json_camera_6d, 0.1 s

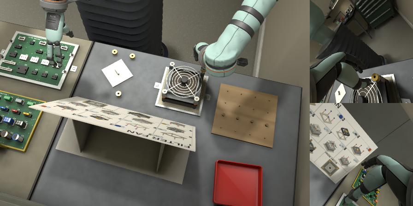R -250 -150 814, 0 39 92, -25 89 -38, 81, tips 13 -10 103, 18 89 104, 3 90 105. L 147 -128 933, 0 39 92, 30 88 -38, 24, tips 13 -21 104, 20 -58 105, 5 -58 105. Base. Camera 933, 0 -39 -92
{"right": {"position": [-0.250, -0.150, 0.814], "rotation": [0.968, 0.232, -0.101, -0.253, 0.890, -0.378], "gripper": 0.081, "thumb": [0.013, -0.010, 0.103], "index": [0.018, 0.089, 0.104], "middle": [0.003, 0.090, 0.105]}, "left": {"position": [0.147, -0.128, 0.933], "rotation": [0.953, -0.278, 0.122, 0.304, 0.876, -0.375], "gripper": 0.024, "thumb": [0.013, -0.021, 0.104], "index": [0.020, -0.058, 0.105], "middle": [0.005, -0.058, 0.105]}, "base": [0.000, 0.000, 0.000]}

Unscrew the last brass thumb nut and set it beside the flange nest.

{"right": {"position": [-0.250, -0.150, 0.814], "rotation": [0.968, 0.231, -0.101, -0.253, 0.891, -0.378], "gripper": 0.081, "thumb": [0.013, -0.010, 0.103], "index": [0.018, 0.089, 0.104], "middle": [0.003, 0.090, 0.105]}, "left": {"position": [0.159, -0.123, 0.931], "rotation": [0.981, -0.182, 0.068, 0.194, 0.901, -0.388], "gripper": 0.025, "thumb": [0.012, -0.020, 0.104], "index": [0.020, -0.058, 0.105], "middle": [0.005, -0.058, 0.105]}, "base": [0.000, 0.000, 0.000]}
